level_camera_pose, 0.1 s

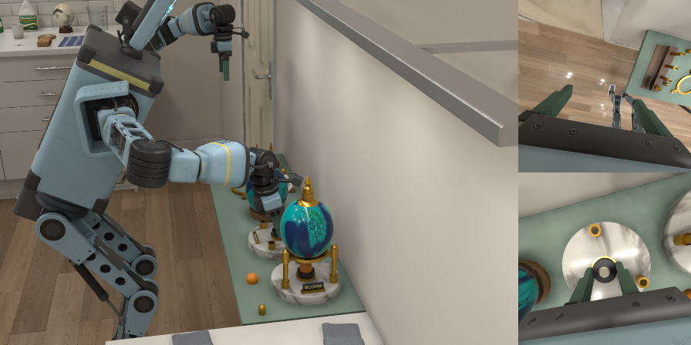R 46 845 1514, 25 97 4, 17 0 -99, 40. L -132 616 2271, 0 100 0, 17 0 -99, 110. Base. Camera 1694, 0 41 91, 100 1 0
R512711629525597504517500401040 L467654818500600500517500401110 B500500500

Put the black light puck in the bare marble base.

R512711629525597504517500401056
